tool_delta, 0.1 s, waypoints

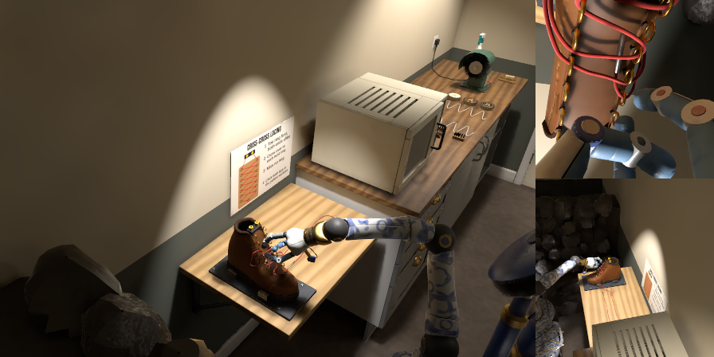R 53 1051 1188, -80 55 22, -45 -33 -83, 26, tips 0 29 102, 15 9 147, -15 9 147. Base. Camera 2038, 3 54 84, 100 -5 0

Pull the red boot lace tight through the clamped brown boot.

R502508501521495518499t500499500i500500500m500500500 B500500500
